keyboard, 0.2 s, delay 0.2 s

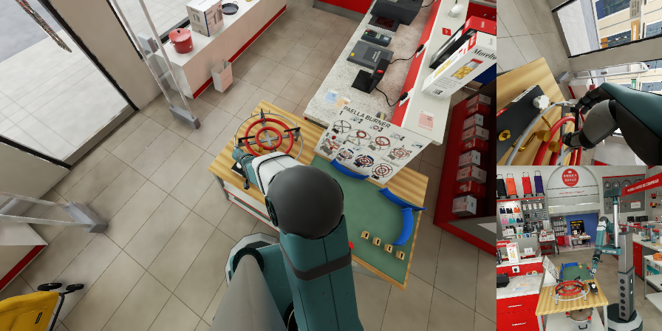R -11 721 370, 33 84 44, -81 0 59, 52, tips 15 13 124, 21 81 126, 4 81 125. Base. Head 77 66. Camera 921, 0 91 41, 100 0 0

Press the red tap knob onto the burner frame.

> d57 f10 s9 e5
